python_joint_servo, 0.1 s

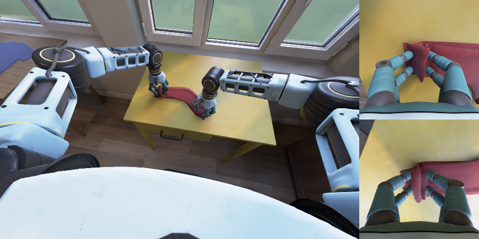R joints 85 19 -107 84 87 -70 24, 478 -44 717, 0 0 -100, 73 68 1, 23, tips 19 -18 131, 19 21 131, -19 21 130, -19 -21 131. L joints 85 31 -108 65 95 -69 136, 573 215 717, 1 0 -100, 20 -98 1, 23, tips 19 19 131, 19 -20 131, -19 -20 131, -19 20 130. Torso joints 583. Base. Camera 116 12 1264, 47 9 -88, 19 -98 0
right.servo_j([1.486, 0.323, -1.874, 1.470, 1.517, -1.229, 0.422])
right.gripper.move(0.023)
right.move_thumb(0.019, -0.018, 0.131)
right.move_index(0.019, 0.021, 0.131)
right.move_middle(-0.019, 0.021, 0.130)
right.move_ring(-0.019, -0.021, 0.131)
left.servo_j([1.489, 0.540, -1.889, 1.142, 1.656, -1.204, 2.371])
left.gripper.move(0.023)
left.move_thumb(0.019, 0.019, 0.131)
left.move_index(0.019, -0.020, 0.131)
left.move_middle(-0.019, -0.020, 0.131)
left.move_ring(-0.019, 0.020, 0.130)
torso.move(0.583)
base.move(0.000, 0.000, 0.000)

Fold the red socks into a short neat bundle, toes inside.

right.servo_j([1.478, 0.303, -1.871, 1.435, 1.524, -1.233, 0.406])
right.gripper.move(0.015)
right.move_thumb(0.019, -0.013, 0.131)
right.move_index(0.019, 0.017, 0.132)
right.move_middle(-0.019, 0.018, 0.131)
right.move_ring(-0.019, -0.016, 0.131)
left.servo_j([1.483, 0.522, -1.888, 1.126, 1.655, -1.206, 2.372])
left.gripper.move(0.015)
left.move_thumb(0.019, 0.015, 0.132)
left.move_index(0.019, -0.015, 0.131)
left.move_middle(-0.019, -0.015, 0.131)
left.move_ring(-0.019, 0.017, 0.131)
